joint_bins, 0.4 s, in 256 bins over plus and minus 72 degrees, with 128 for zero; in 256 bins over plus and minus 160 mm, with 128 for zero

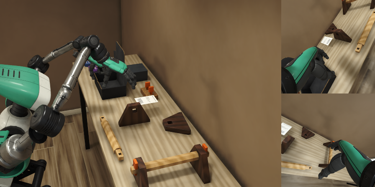R joints 157 16 -80 59 -91 104 -137, 586 -58 372, 0 0 -100, 100 0 0, 96, tips 15 -12 123, 21 106 124, 4 106 125, -13 107 122, -28 104 102. L joints 40 98 20 111 107 -84 10, 485 360 187, -1 0 -100, -96 29 1, 32, tips 15 -14 124, 15 -79 125, 6 -44 74, -10 -40 66, -21 -39 60. Torso joints 66. Base. Camera 572 -1235 1022, 8 86 -51, 100 -9 0

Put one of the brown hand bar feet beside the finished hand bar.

128 128 128 128 128 128 128 255 128 128 128 128 128 128 128 128 128 128 128 128 128 128 128 76 164 152 103 172 154 79 73 128 125 128 128 128 128 128 128 128 128 128 128 128 128 127 128 128 128 128
